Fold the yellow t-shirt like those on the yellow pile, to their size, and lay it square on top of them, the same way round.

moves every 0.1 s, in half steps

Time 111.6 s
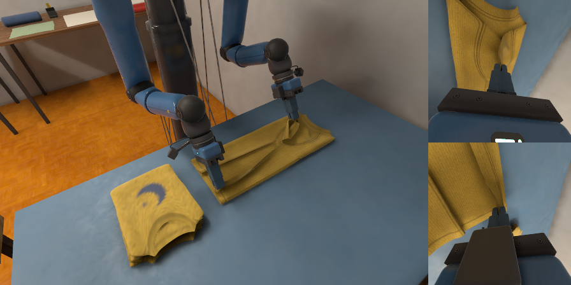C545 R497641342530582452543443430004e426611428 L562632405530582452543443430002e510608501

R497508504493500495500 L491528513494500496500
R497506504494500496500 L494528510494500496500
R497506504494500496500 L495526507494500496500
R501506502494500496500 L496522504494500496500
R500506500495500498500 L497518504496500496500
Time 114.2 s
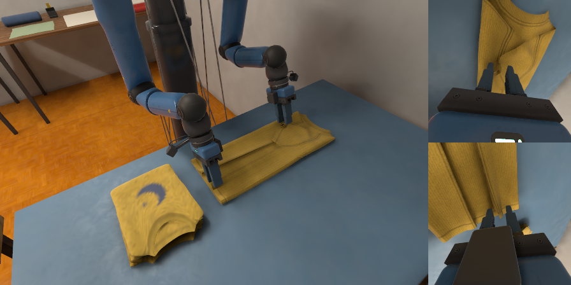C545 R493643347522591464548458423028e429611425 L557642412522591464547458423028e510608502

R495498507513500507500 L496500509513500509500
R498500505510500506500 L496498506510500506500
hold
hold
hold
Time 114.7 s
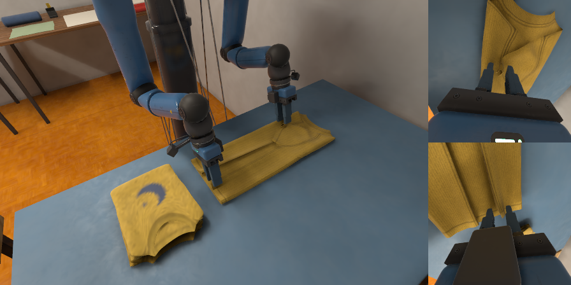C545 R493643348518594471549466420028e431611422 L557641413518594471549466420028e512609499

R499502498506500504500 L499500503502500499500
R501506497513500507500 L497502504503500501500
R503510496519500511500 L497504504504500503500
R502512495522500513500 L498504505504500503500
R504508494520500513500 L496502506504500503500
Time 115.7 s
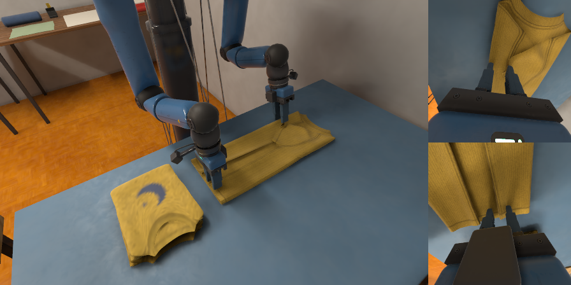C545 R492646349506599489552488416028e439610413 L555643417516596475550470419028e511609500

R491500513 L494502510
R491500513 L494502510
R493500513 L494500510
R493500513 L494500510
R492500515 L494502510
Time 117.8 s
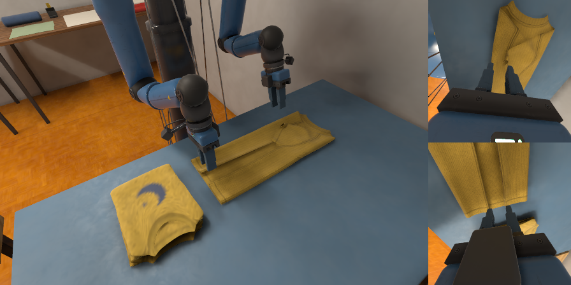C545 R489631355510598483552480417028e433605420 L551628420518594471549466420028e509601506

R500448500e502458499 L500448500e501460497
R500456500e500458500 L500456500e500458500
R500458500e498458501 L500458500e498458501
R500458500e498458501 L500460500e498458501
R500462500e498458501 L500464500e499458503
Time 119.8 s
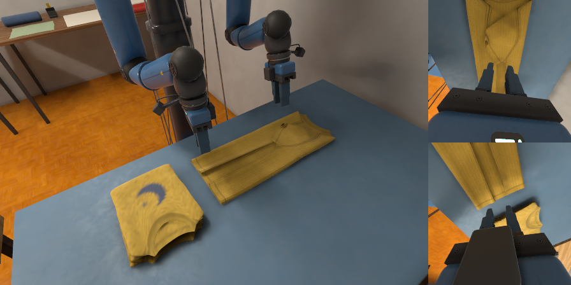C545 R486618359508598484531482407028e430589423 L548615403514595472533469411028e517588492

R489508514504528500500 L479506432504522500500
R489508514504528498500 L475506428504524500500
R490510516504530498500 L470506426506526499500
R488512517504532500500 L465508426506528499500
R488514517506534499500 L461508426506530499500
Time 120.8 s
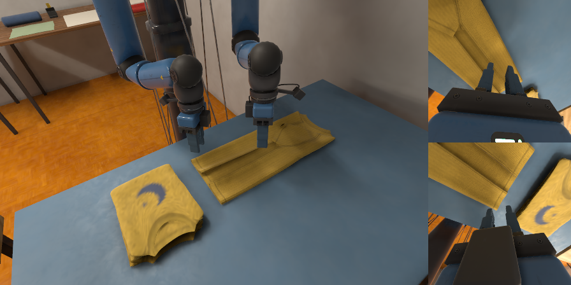C545 R480626367501600490469491405028e426589428 L527621363504598481480482404028e522584454

R496520509505536497500 L445514440506532499500
R496520509504534498500 L446514446508532498500
R496518509504532500500 L446514451508530498500
R498518510506532499500 L449516456506530499500
R497520508505532497500 L453516461506530499500
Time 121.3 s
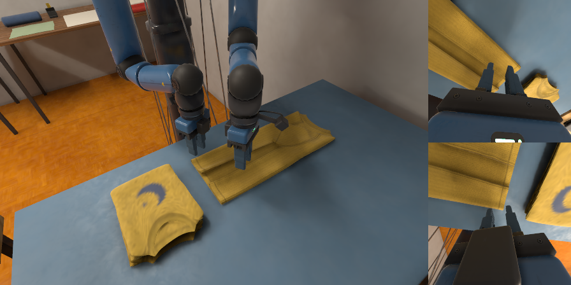C545 R480631369500600494443495418028e425589429 L513625350501599487455489411028e518577437

R498520505504530498500 L459518467505530497500
R501518506504528500500 L462518472505530497500
R501516506504526500500 L466520477506528499500
R502514504502524499500 L471518479504526500500
R501514502502520499500 L476520483504524500500
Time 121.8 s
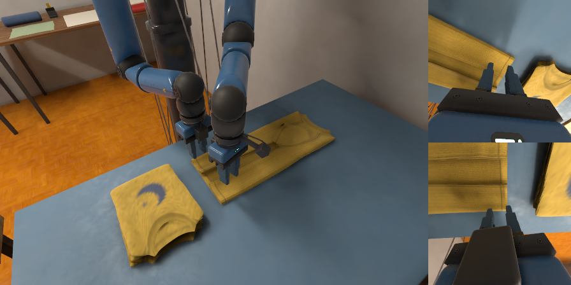C545 R480636371499600498422498438028e425589429 L503631342500600494431495428028e514570426

R501514502502518499500 L480520487504522500500
R501512502502516499500 L485518492504522500500
R501508502502512499500 L488518495504520498500
R501504502502508499500 L491516496504516498500
R501502502 L495514498504514500500
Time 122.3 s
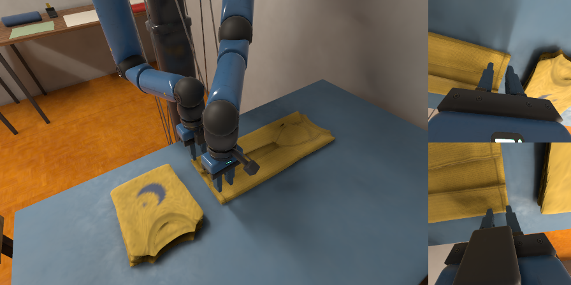C545 R480639371500600500415500447028e425589429 L499637340500600498419499442028e511564419

R500502500500502500500 L497512499503512501500
L500510500502510499503
L500506500502508499500
L500504500
hold
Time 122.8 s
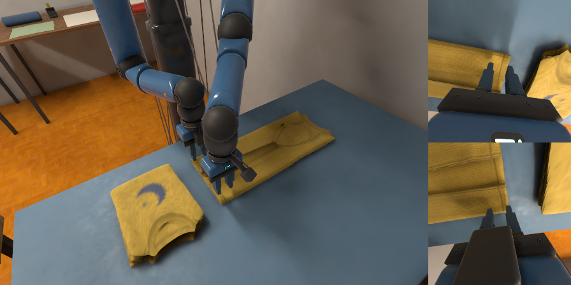C545 R480639371500600500415500448028e425589429 L499639340500600500415500448031e511561417

L500500500500500500503
hold
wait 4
R500502500 L500502500
R500508500 L500508500
R500514500 L500514500
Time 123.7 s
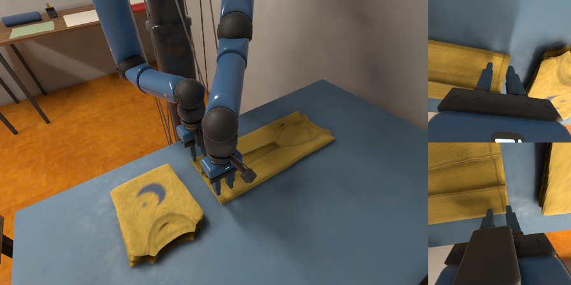C545 R480640371500600500415500448028e425589429 L499640340500600500415500448031e511561416

R498518501 L502518499
R497522499 L502520499
R497522499 L502522499
R500522500 L502524499
R500520500 L502520499
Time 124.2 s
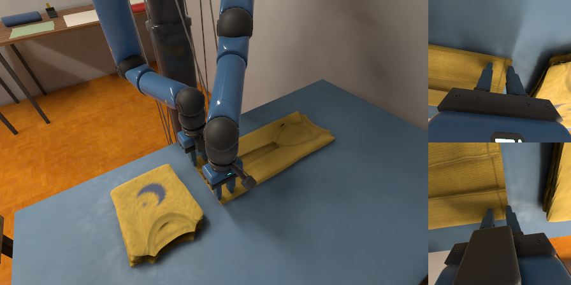C545 R480646371500600500415500448028e425589429 L499646340500600501415500448031e510557413

R500514500 L500514500
R497510499 L500510500
R498506501
hold
hold
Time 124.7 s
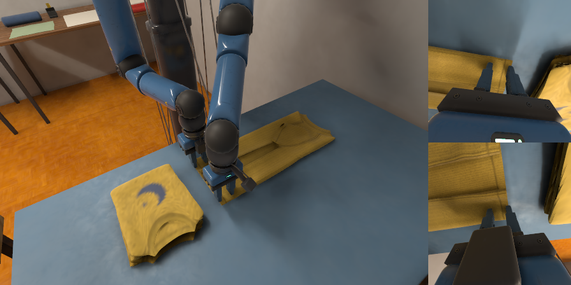C545 R480647371500600499415500448028e425588429 L499648340500600500415500448031e510555411

hold
R501504502500500500496 L503504501500500500496
R504504503500500500492 L504504503500500500492
L504504504
R504504503503500501490 L505506506500500500490
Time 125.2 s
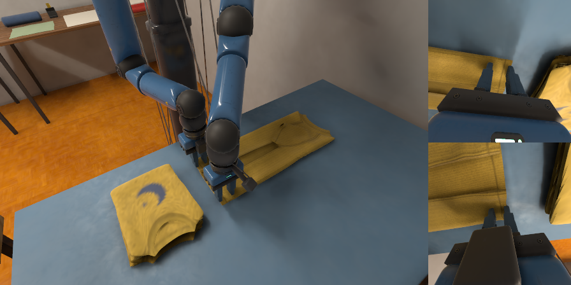C545 R480647371500600499415500448019e425589429 L500648340500600500415500448023e511556412

R504504503503500501495 L505504506
R504504504500500500491 L505504506502500499493
R504504504500500500492 L504506504
R506504504500500500495 L504506504500500500492
R504504504 L507506505500500500492
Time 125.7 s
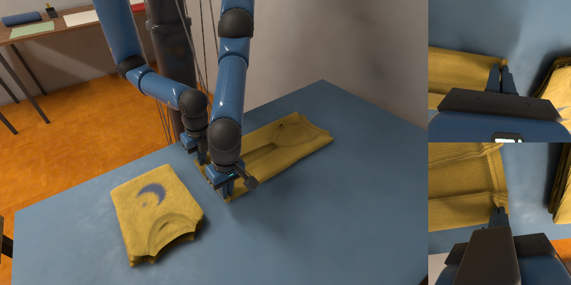C545 R481647372500600499415500448002e425589429 L501648340500600500415499448008e511558414

L508506507
hold
R500504500 L504506504
hold
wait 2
R495498498502500499513
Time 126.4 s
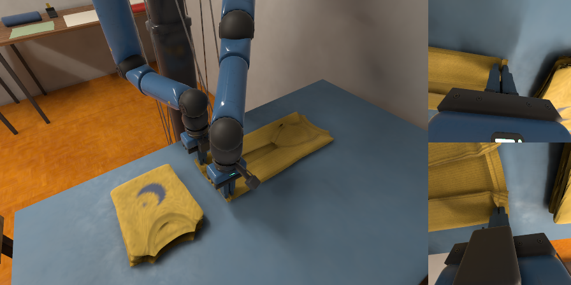C545 R482647372500600499415500448002e425589429 L502648341499600499415499448008e512559415

R490494494503500496527
R487492491504500494500
R487490491504500494536
R487492491504500494500
R489498492504500496500
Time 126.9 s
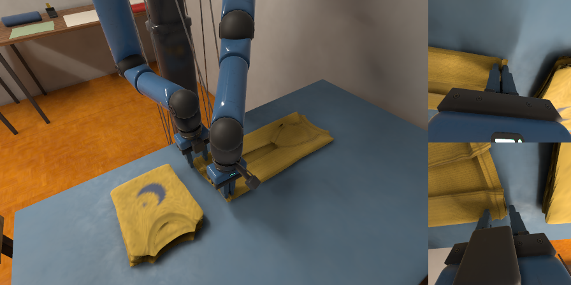C545 R478645370505600502415506448042e424588430 L502648341499600499415499448008e512559415

hold
R499502498
R500506500
R500512500
R500514500
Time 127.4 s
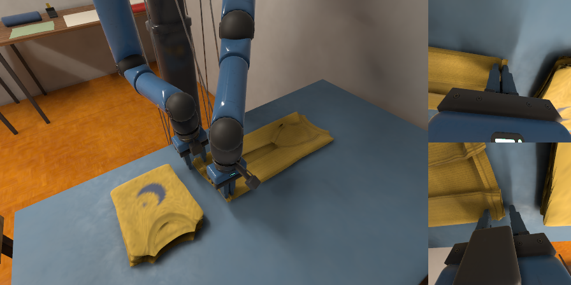C545 R477647370506600504415507448042e424588430 L502648341499600499415499448008e512559415

R501510497
R501506497
R500504500
hold
R500504500500500500500
hold
R500502500500500500495
R503502501
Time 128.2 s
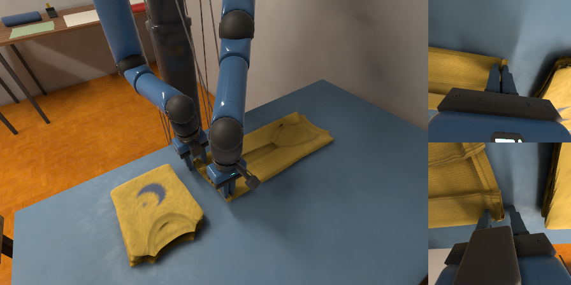C545 R477648370507600504415508448042e424588430 L502648341499600499415499448008e512559415

R505504502501500497490
R506504504
R504504503502500499496
R504504503502500499500
R504504503502500499496
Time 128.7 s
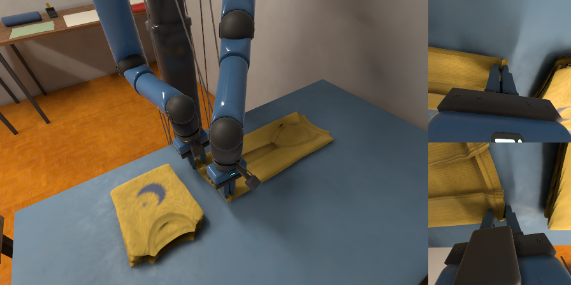C545 R479648370509600505415510448028e424588430 L502648341499600499415499448008e512559415

R504502503501500497500
R504504503501500497495
R504504503502500499500
R504502503502500499496
R504504504502500499500
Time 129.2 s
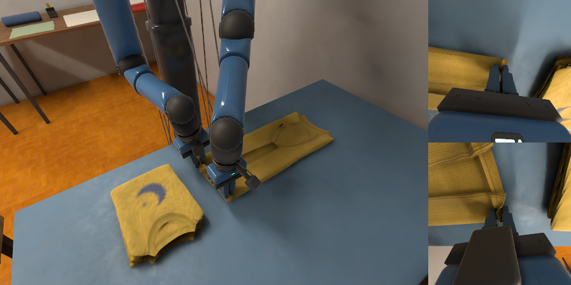C545 R480648371511599506416512448016e424588430 L502648341499600499415499448008e512559415

R504504504502500499492
R507502505502500499492
R506504504502500499500
hold
hold
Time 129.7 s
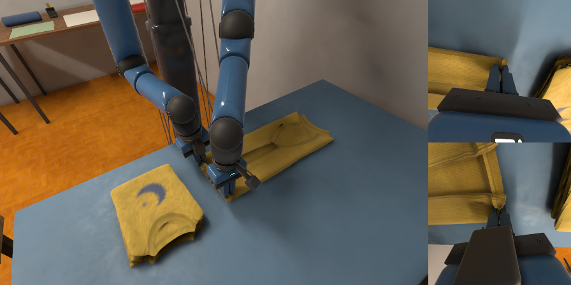C545 R481648372512599507416514448008e424588430 L502648341500600499415499448008e512559415

hold
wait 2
R501500502 L503502505
R504496503 L505498506
R507490505499500503500 L508492507
R513484507497500504495 L511486508
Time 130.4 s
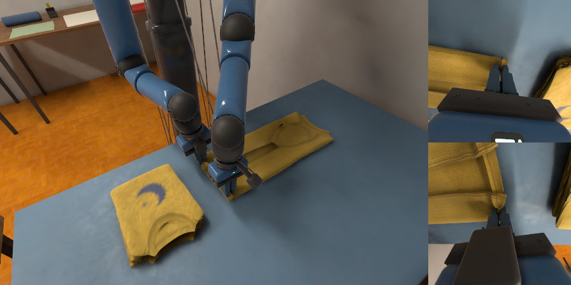C545 R482646372511599507416512448008e424589430 L503646342500600500415500448008e512562417

R516480510496500504500 L514482511
R517480512496500506500 L519478511
R522480513498500505500 L522478513
R526480516498500505500 L523480515
R527482518496500506500 L527484518
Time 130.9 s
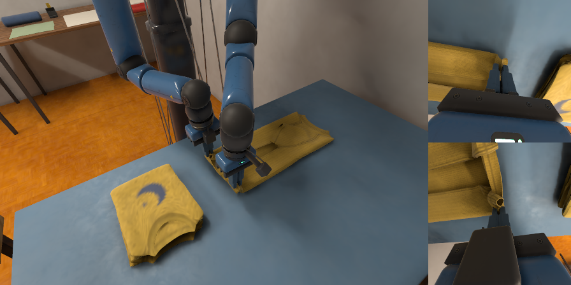C545 R488641376505600503415506447004e425589428 L509641345500600500415500448008e515568423

R529486517496500504500 L530486519
R531488518497500504500 L530488519
R530490519498500505500 L529492517
R527494518498500505500 L529496517
R523496515 L523496515
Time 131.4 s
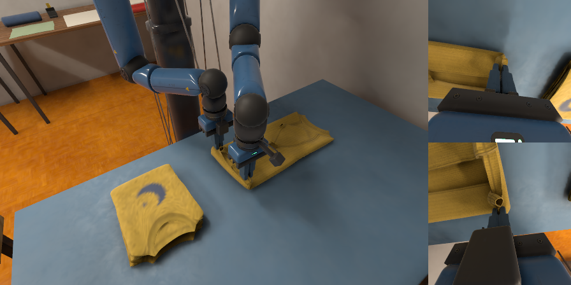C545 R495638381501600500415501447004e429589425 L516638350500600500415499448007e519573430

R516498510499500503500 L517498512
R512500505 L512498505
R506500504
hold
hold
R500498500
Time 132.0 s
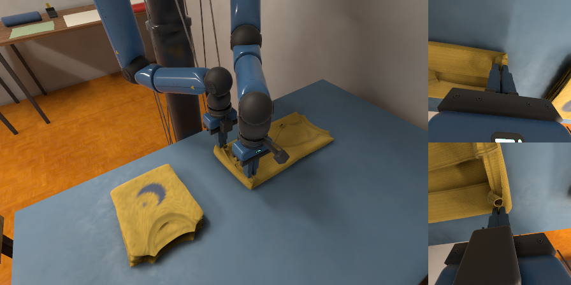C545 R498638382500600500415500447004e431589424 L518638351500600500415500448007e520574431

R500492500e500492500 L501492502e500492500
R500478500e500478500 L501478502e500478500
R500464500e498464501 L500464500e500464500
R498454501e500458500 L498452501e500458500
R498446501e500458500 L498446501e500458500
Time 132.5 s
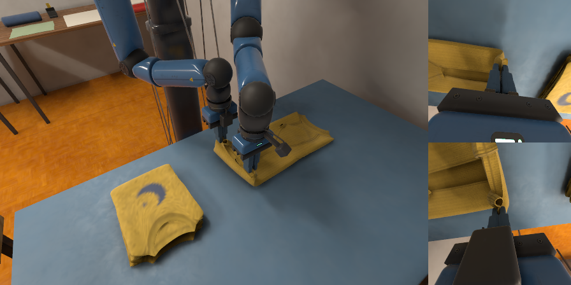C545 R498632382500600500415500447004e431582424 L519632351500600500415500448007e520567431

R500450500e500460500 L500450500e500458500
R500458500e500460500 L500458500e500460500
R500462500e500460500 L500462500e500460500
R500462500e500460500 L500462500e500460500
R500460500e500460500 L500460500e500460500
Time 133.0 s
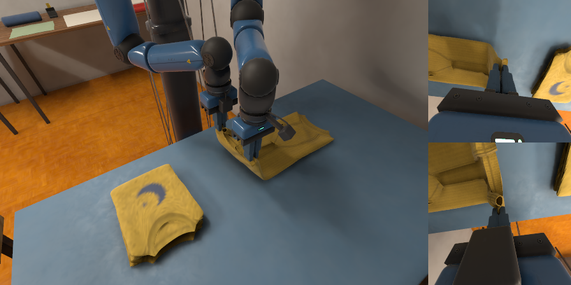C545 R498618382500600500415500447004e431571424 L518618351500600500415500448007e520556431

R500460500e500460500 L500460500e500460500
R501460502e500460500 L500460500e500460500
R501466502e498460501 L500466500e500460500
R500476500e498464501 L500476500e499462498
hold
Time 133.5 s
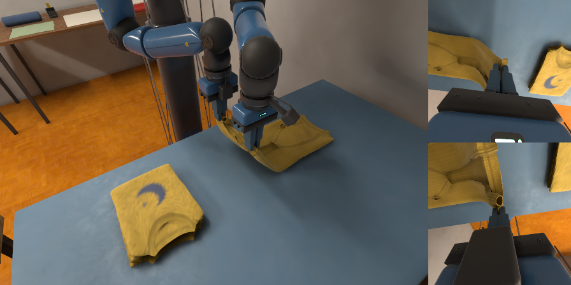C545 R498609382500600500415500447004e431560424 L518609351500600500415500448007e520545431

hold
hold
hold
hold
hold
B500502500
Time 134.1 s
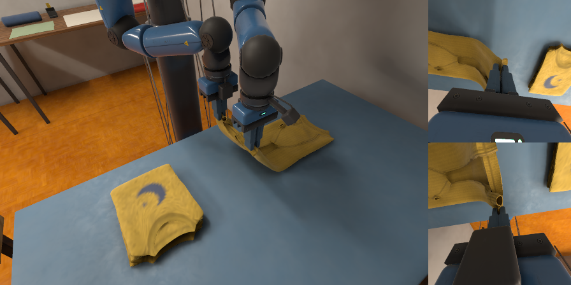C545 R498609382500600500415500447004e430560424 L518609351500600500415500448007e520545431

B500509500
B500518500
B500529500
B500538500
B500546500
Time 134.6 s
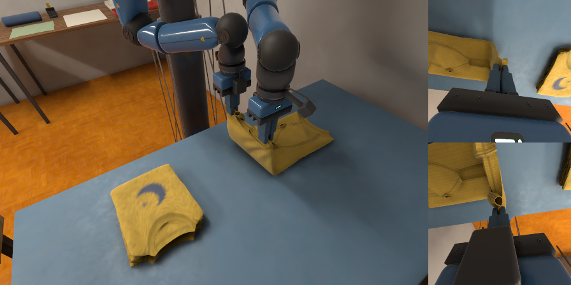C545 R510609389500600500415500447004e441560430 L530609359500600500415500448007e530545437

B500552500
B500555499
B500557499
B500556500
B500553500
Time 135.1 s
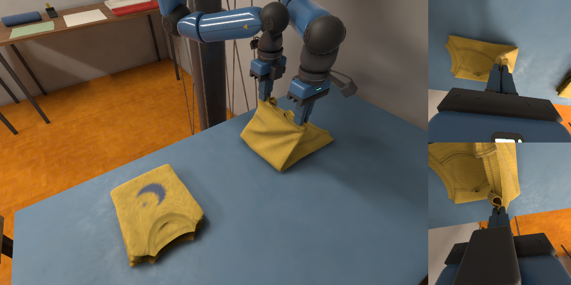C545 R534609404500600500415500447004e466560446 L554609373500600500415500448007e556545453

B500549500
B500543500
B500534500
B500524499
B500514499
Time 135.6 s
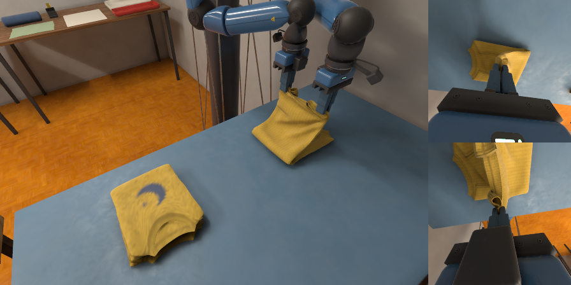C545 R553609415499600500415499447004e485560457 L573609385499600500415499448007e574545464

hold
hold
hold
hold
hold
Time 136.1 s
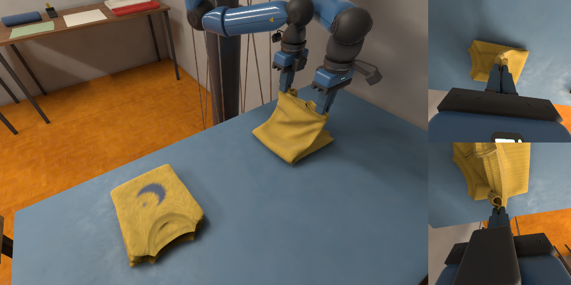C545 R552609415500600500415500448004e485560457 L573609384500600500415500448007e575545464

hold
hold
hold
hold
hold
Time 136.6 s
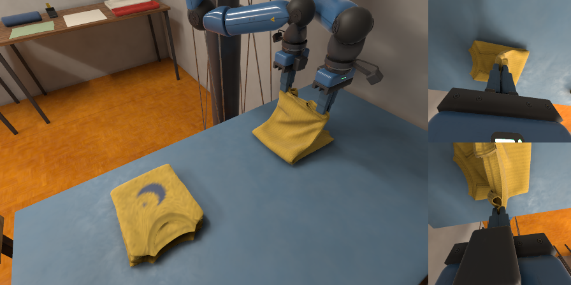C545 R553609415500600500415500448004e486560457 L573609385500600500415500448007e575545464

hold
hold
hold
hold
hold
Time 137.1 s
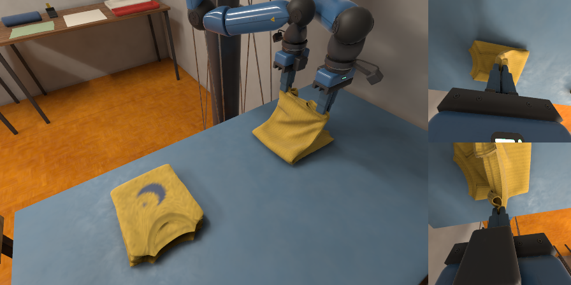C545 R553609415500600500415500448004e485560457 L573609385500600500415500448007e575545464

hold
hold
hold
hold
hold
hold
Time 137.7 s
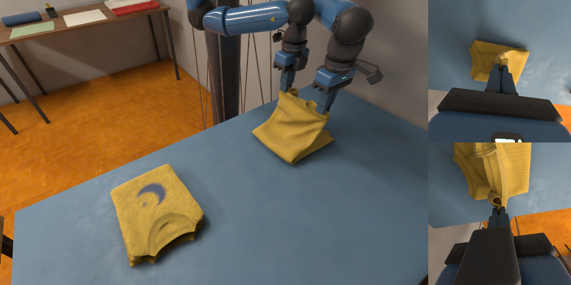C545 R553609415500600500415500448004e485560457 L573609385500600500415500448007e575545464

R501502502497500499500 L501502502
R503504501495500498500 L503504501
R504506503494500496500 L504506503
R506508504491500496500 L506508504498500501500
R508512507489500496500 L508514507499500503500
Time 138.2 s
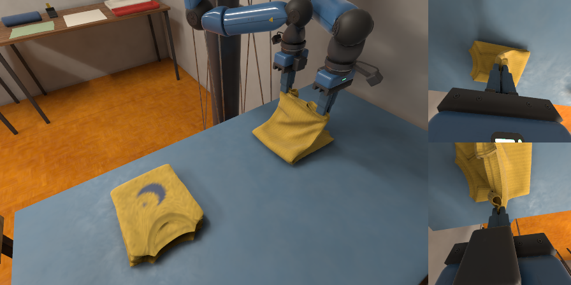C545 R554610416502600495415499448004e484560459 L574610385499600500415499448007e575545465

R509516509489500496500 L510516506499500503500
R511518508489500496500 L513518507
R513520507489500496500 L513520507499500503500
R513524509490500498500 L513524507497500504500
R516526510493502499500 L513526509
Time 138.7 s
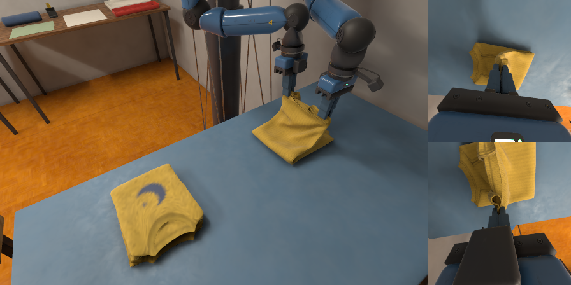C545 R557616418505599485415496448004e481560460 L577616387497600499415496448007e577546467

R516528510493502499500 L513526509497498504500
R516528510494500501500 L513528509497498504500
R514528511 L513530509497500504500
R516528510496500502500 L513530509497500504500
R515530508497502504500 L513530509497500504500
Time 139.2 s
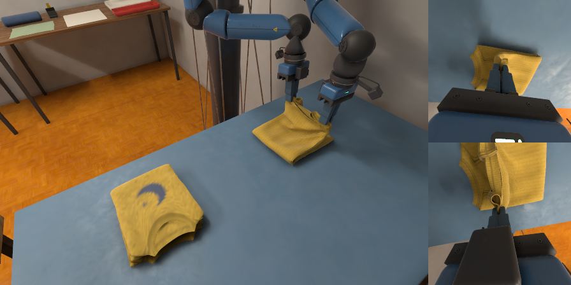C545 R562624421504598480414493449004e484560459 L581624389494600496415493448007e579547469

R513530509 L513530509497500504500
R513530509500500504500 L513530509
R513530509501500506500 L513530507496500502500
R513530509 L513530507497500504500
R513528507502500504500 L511528508497500504500
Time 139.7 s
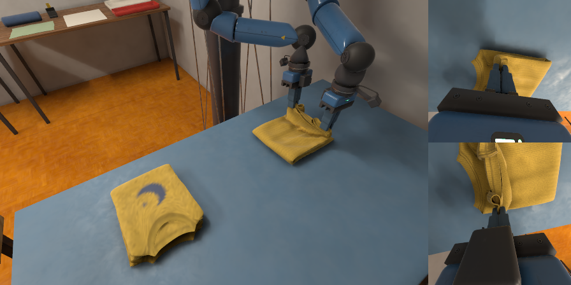C545 R565632423500598480414489450004e490559457 L584632391491599494415489448007e581548470

R510526506503500505500 L510526506
R508522507503500505500 L510526506499498503500
R508520507502500504500 L507522505
R507520505500500504500 L506518504498500501500
R504516504 L505514502498500501500
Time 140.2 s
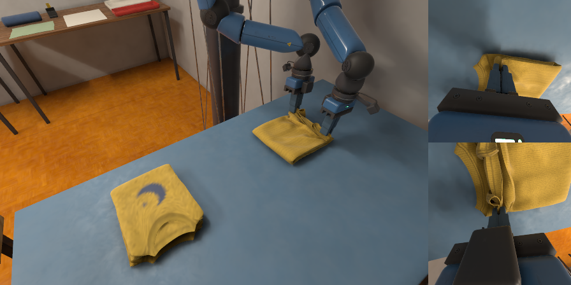C545 R568639425495598482415486449004e497559455 L587639393489599493416487448007e583547469

R505512502501500502500 L504512503499500503500
R504508503 L503508501
R501506502 L503506501
hold
R500500500
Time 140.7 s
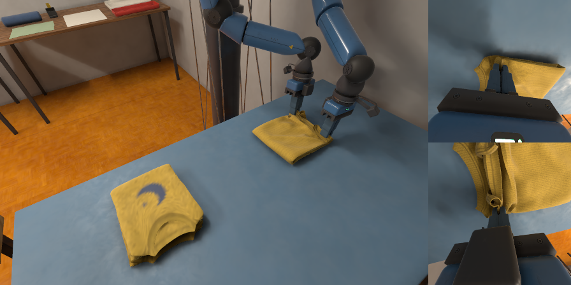C545 R569642425494598482415486449004e499558455 L588642393487599493416485448007e583546468

hold
hold
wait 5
R506500504501500502514 L504500504498500501511
R511498508501500502524 L511498508498500501521
R511498508 L511498508500500500500
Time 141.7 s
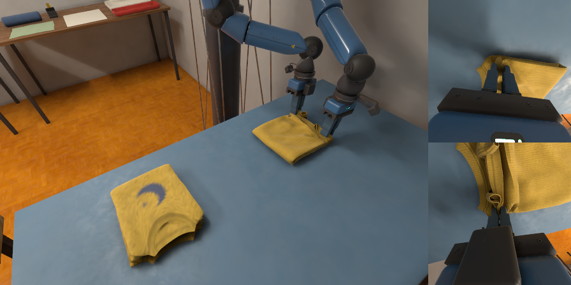C545 R570641426494598482415485449007e500558455 L589641394487599492416485448015e584547469

R507500505500500500531 L509498504500500500523
R509498504 L507500505
R507498505500500500508 L506500504500500500506
R506498504 L506498504
hold
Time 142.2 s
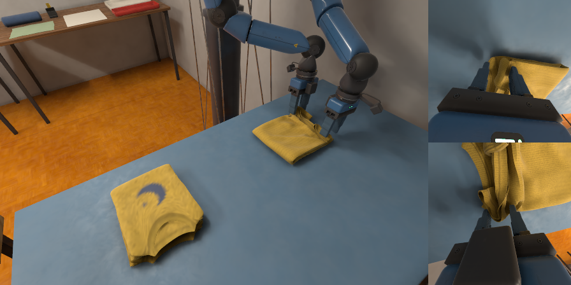C545 R572641427493598482415485449043e502558455 L591641395487599492416485448044e584548471

R503498501 L504498503
hold
L500500500
hold
hold
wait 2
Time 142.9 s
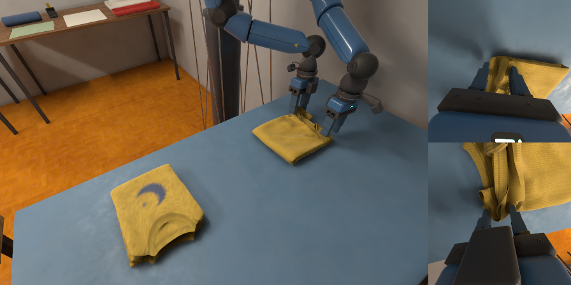C545 R572641427494598482415485449043e502557454 L591641396487599492416485448044e585548471

R497498499500498496506 L497498499503500496505
R495496498501496493511 L495498498504500494511
R492496497503498492500 L492498497503500492500
R493498495504500494510 L492498497504500494513
R495496494504500494500 L494496496505500493500
